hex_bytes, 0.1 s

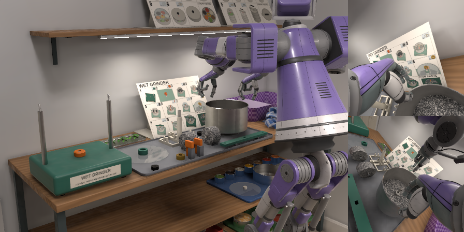R 375 415 1927, 0 100 0, -93 0 37, 34, tips 15 22 125, 23 71 125, 7 71 125, -10 40 66. L 172 416 2003, 0 100 0, 93 0 -37, 33, tips 15 -23 124, 24 -71 125, 6 -71 125, -10 -40 66. Base. Camera 610, 0 26 97, 100 0 0

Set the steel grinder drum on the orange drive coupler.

8057FE831800800800A8B80082D8008007E58008007E37FD800800800800800833800800800A947FF7E580080081A80080081C804800800800800800800
